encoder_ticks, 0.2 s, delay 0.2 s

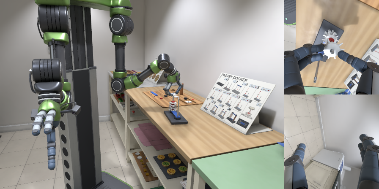R joints 35 9 121 0 -106 -1, 533 -537 227, 74 -50 -45, 37 -25 89, 126, tips 0 -75 146, 12 74 147, -12 74 147. L joints 12 -8 134 -36 -95 -138, 393 364 143, 3 8 -100, 38 92 9, 30, tips 0 22 129, 12 -25 130, -12 -26 130. Torso joints 676. Base. Camera 976 -742 482, -58 77 -26, 80 61 1
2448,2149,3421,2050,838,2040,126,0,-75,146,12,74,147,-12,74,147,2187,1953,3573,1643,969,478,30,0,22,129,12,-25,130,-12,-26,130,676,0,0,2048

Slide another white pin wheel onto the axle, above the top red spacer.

2448,2149,3421,2050,838,2040,126,0,-75,146,12,74,147,-12,74,147,2218,1957,3546,1689,973,475,16,0,20,129,12,-22,129,-12,-24,130,676,0,0,2048
